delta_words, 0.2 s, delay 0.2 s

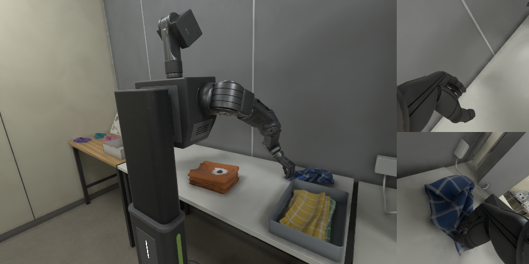R 476 534 962, 8 100 -1, 68 -6 -73, 0, tips 13 27 105, 18 40 105, 4 39 106, -10 38 102, -23 40 91. L -16 335 1302, 7 100 5, -78 8 -62, 38, tips 13 -14 105, 17 -65 105, 3 -65 105, -11 -65 102, -23 -66 92. Base. Camera 547, -2 25 97, 100 6 0

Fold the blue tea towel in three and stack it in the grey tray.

R right 2 down 3 near 4 tipaway 0t503532485i498485493m499491495r500500500l500500500 L right 0 open 1t500500500i500500500m500500499r500500500l500500500 B500500500
